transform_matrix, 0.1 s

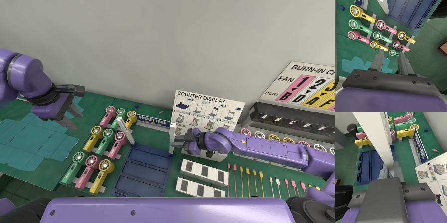R 345 -29 214, 21 79 -58, 97 -26 0, 17. L 359 329 375, 0 -1 -100, -100 0 0, 40. Base. Head 0 54. Camera 122 0 761, 58 0 -81, 0 -100 0
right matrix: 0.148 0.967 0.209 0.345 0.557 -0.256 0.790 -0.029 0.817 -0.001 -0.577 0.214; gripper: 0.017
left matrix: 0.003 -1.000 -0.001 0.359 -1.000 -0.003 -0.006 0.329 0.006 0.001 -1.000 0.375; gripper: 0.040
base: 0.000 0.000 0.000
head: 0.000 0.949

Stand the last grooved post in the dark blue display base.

right matrix: 0.147 0.967 0.208 0.345 0.559 -0.255 0.789 -0.028 0.816 0.000 -0.578 0.210; gripper: 0.000
left matrix: 0.003 -1.000 -0.001 0.359 -1.000 -0.003 -0.005 0.329 0.005 0.001 -1.000 0.375
